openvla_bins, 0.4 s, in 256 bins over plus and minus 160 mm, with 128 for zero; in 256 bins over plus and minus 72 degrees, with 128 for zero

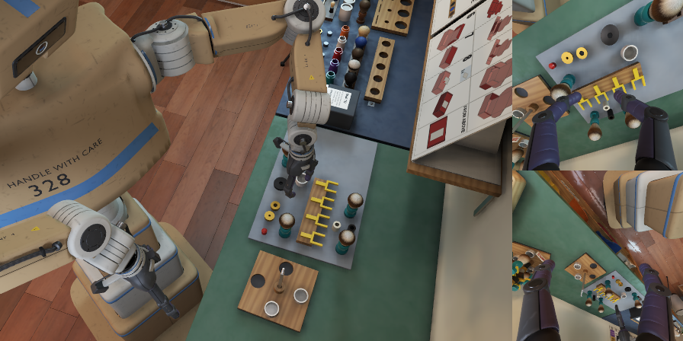R -196 227 893, 17 45 88, -46 -75 48, 126, tips 0 -74 146, 0 74 147. L 120 39 1171, 7 57 82, 66 -64 40, 49, tips 0 33 146, 0 -33 146. Base. Camera 1151, 2 -54 -84

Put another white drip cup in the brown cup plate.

128 128 128 128 128 128 255 128 128 128 128 128 128 144 91 188 131 127 140 101 128 128 128 128 128 128 128 128 128
